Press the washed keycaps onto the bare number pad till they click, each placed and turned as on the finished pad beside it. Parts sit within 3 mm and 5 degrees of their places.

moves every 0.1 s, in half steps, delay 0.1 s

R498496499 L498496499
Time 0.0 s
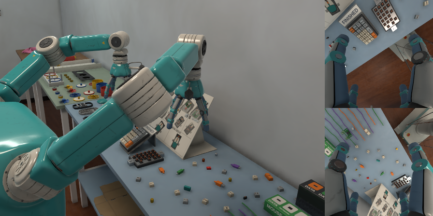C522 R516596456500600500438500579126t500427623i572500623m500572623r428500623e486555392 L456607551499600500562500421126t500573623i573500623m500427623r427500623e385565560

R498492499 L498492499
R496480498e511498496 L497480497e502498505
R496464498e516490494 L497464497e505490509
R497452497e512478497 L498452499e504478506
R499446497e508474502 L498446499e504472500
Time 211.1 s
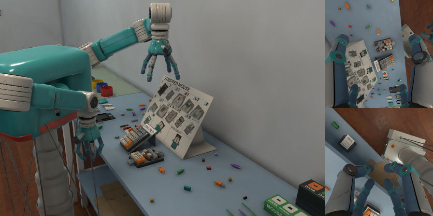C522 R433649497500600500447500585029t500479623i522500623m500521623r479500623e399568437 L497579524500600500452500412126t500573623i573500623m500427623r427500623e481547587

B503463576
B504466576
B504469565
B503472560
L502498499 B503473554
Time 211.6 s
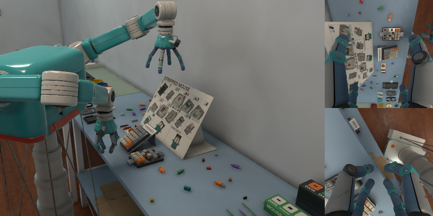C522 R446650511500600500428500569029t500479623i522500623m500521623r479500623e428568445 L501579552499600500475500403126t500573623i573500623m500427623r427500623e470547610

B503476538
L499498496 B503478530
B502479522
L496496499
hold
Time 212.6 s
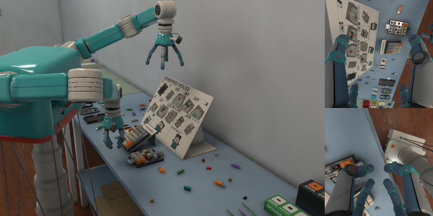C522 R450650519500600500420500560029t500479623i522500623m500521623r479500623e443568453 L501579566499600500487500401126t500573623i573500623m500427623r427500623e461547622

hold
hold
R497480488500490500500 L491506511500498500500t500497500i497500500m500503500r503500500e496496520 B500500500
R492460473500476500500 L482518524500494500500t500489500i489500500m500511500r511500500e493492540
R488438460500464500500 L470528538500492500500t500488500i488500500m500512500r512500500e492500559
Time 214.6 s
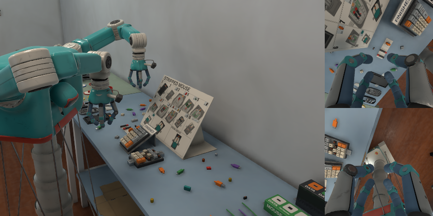C522 R445615494500600500401500490029t500479623i522500623m500521623r479500623e420551427 L470618612500600500521500402037t500527623i523500623m500477623r477500623e439558675

L463544557500488500500t500498500i498500500m500502500r502500500
L463544557500488500500t500496499i494500498m500506498r506500498
L462542555502488499500t500483492i480500488m500520488r520500488
L462544555502488499500t500499501i502500501m500498501r498500501
L462544555500488500500t500492497i489500495m500510495r511500495
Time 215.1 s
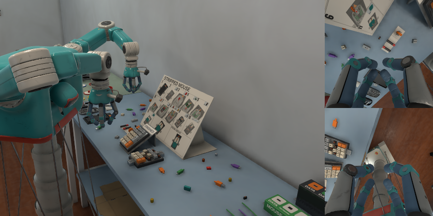C522 R445615494500600500401500490029t500479623i522500623m500521623r479500623e420551427 L459630627500600500532500405008t500514618i508500617m500492617r492500617e423561686

L463542557500488500500t500508505i514500506m500486506r486500506
L465542556500488500500
R498496499 L467544556500490500500i512500505m500488505r488500505
L467544558500488500500
L467544558500488500500
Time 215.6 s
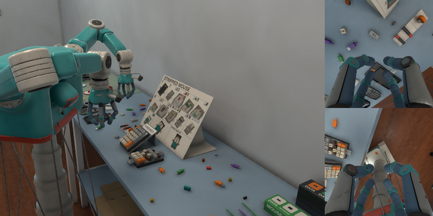C522 R445615494500600500401500490029t500479623i522500623m500521623r479500623e420551427 L449643643500600500543500410027t500521623i520500622m500480623r480500622e406561692

L467544556500488500500
L465542556500488500500
L462542553500488500500
L460540549500490500500
L468532539500492500500
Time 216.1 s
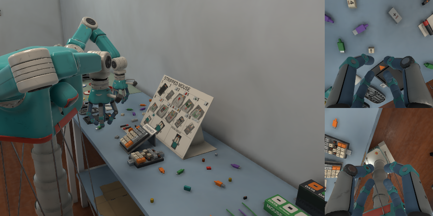C522 R445614494500600500401500489029t500479623i522500623m500521623r479500623e420551427 L439656658499600500553500415029t500521623i521500623m500479623r479500623e395558693

L476522526502494499500
L487510512
L497500503500498500500
hold
R500498500
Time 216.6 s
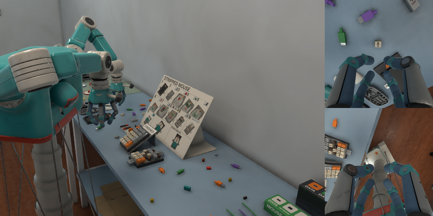C522 R445614494500600500401500489029t500479623i522500623m500521623r479500623e420551427 L435660663500600500557500418029t500521623i521500623m500479623r479500623e392557692

hold
hold
hold
L498496501
hold
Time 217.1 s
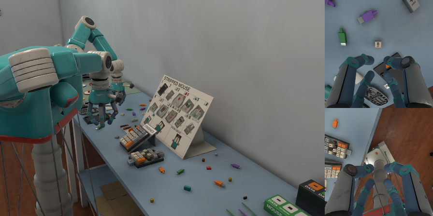C522 R445615494500600500401500489029t500479623i522500623m500521623r479500623e420551427 L435660663500600500557500418029t500521623i521500623m500479623r479500623e392557692

hold
hold
L504506499500518500500
L510516499500536500500
L516526499500552500500
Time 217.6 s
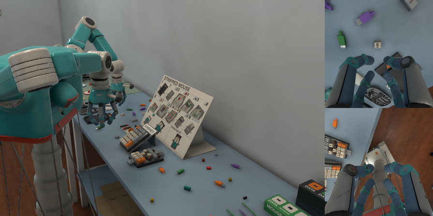C522 R445615494500600500401500489029t500479623i522500623m500521623r479500623e420551427 L436661663500600500549500413029t500521623i521500623m500479623r479500623e392557692

L518534499500566500500
L516536499499572498500
L515536500501568498500
L508536500502552499500
L504536499500534500500
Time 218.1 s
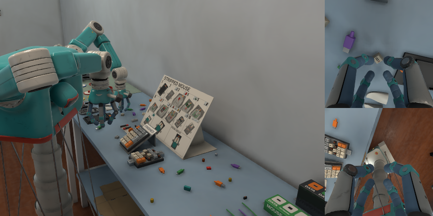C522 R445615494500600500401500489029t500479623i522500623m500521623r479500623e420551427 L441671663500600500491500400029t500521623i521500623m500479623r479500623e402563693

L502532499500516500500
L498524501500504500500
L498512501
hold
hold
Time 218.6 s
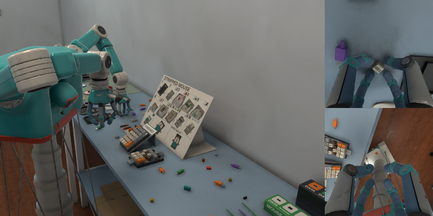C522 R445614494500600500401500489029t500479623i522500623m500521623r479500623e420551427 L441677662500600500479500402028t500521623i521500623m500479623r479500623e407568694

L500500500i501500500
L502494499r499500501
hold
L500494500
hold
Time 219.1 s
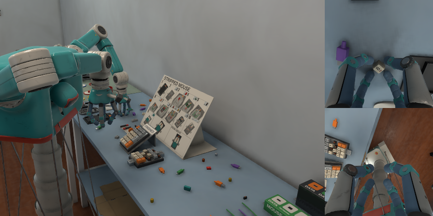C522 R445615494500600500401500489029t500479623i522500623m500521623r479500623e420551427 L441677662500600500480500402029t500521623i521500623m500479623r478500624e406568694

hold
Lt500496500i496500500m500504500r505500500
Lt500495500i495500500m500505500r506500500
Lt500495500m500505500r506500499
Lt500495500i495500500m500505500r506500499
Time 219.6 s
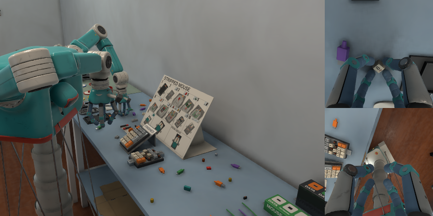C522 R445615494500600500401500489029t500479623i522500623m500521623r479500623e420551427 L441676662500600500480500402022t500517623i518500623m500482623r482500624e406567694

Lt500495500i495500500m500505500r506500500
Lt500495500i495500500m500505500r505500500
Lt500495500i495500500m500506500r505500500
Lt500498499i497500498m500504498r504500498
Lt500495496i492500495m500509495r509500495
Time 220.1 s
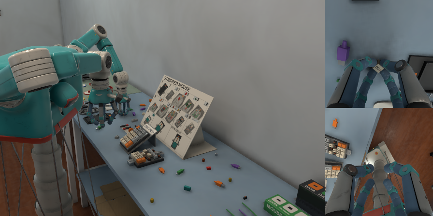C522 R445615494500600500401500489029t500479623i522500623m500521623r479500623e420551427 L441676662500600500480500402013t500513624i514500624m500486625r487500624e406567694

Lt500493495i489500494m500512493r511500493
Li490500495m500510494r510500494
hold
hold
L500472500500502500500t500494497
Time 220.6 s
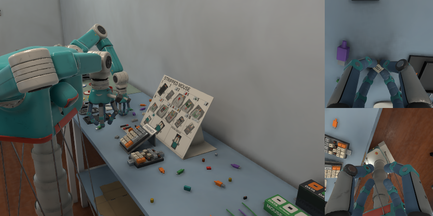C522 R445615494500600500401500489029t500479623i522500623m500521623r479500623e420551427 L441676662500600500480500402012t500512623i513500623m500487623r488500623e406567694

L503444495500504500500
R498498499 L517430474500508500500
L533430449500516500500
L544444429500518500500
L548462415500518500500e566518489
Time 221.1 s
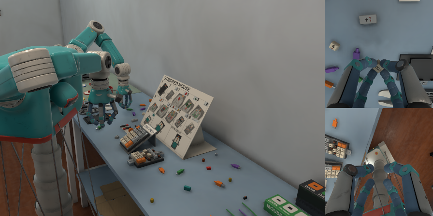C522 R445615494500600500401500489029t500479623i522500623m500521623r479500623e420551427 L447661655500600500471500404012t500512623i513500623m500487623r488500623e403563693

L544470408500518500500
L536472404500520500500
L524474399500520500500
L520474398500518500500
L517474397498518501500
